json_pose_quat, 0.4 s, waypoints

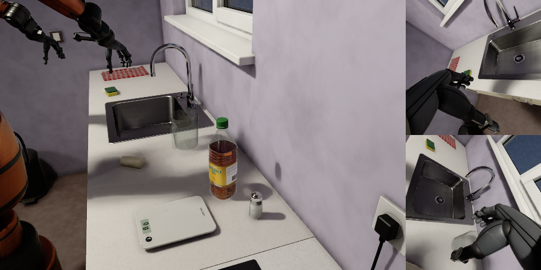R 398 -452 375, 1 0 -100, 100 -3 1, 69, tips 13 -2 104, 18 79 105, 3 81 105, -11 81 102. L 458 -88 369, 0 0 -100, -100 0 0, 81, tips 13 10 103, 18 -89 104, 3 -89 105, -11 -90 102. Camera -554 -1180 681, 82 34 -46, 37 -93 -4
{"right": {"position": [0.398, -0.452, 0.375], "rotation": [0.003, 0.717, 0.697, 0.003], "gripper": 0.069, "thumb": [0.013, -0.002, 0.104], "index": [0.018, 0.079, 0.105], "middle": [0.003, 0.081, 0.105], "ring": [-0.011, 0.081, 0.102]}, "left": {"position": [0.458, -0.088, 0.369], "rotation": [0.000, 0.707, -0.707, 0.000], "gripper": 0.081, "thumb": [0.013, 0.010, 0.103], "index": [0.018, -0.089, 0.104], "middle": [0.003, -0.089, 0.105], "ring": [-0.011, -0.090, 0.102]}}

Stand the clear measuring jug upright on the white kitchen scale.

{"right": {"position": [0.443, -0.505, 0.322], "rotation": [0.044, 0.799, 0.600, 0.015], "gripper": 0.046, "thumb": [0.013, 0.016, 0.105], "index": [0.018, 0.067, 0.106], "middle": [0.003, 0.072, 0.105], "ring": [-0.010, 0.069, 0.102]}, "left": {"position": [0.458, -0.089, 0.369]}}
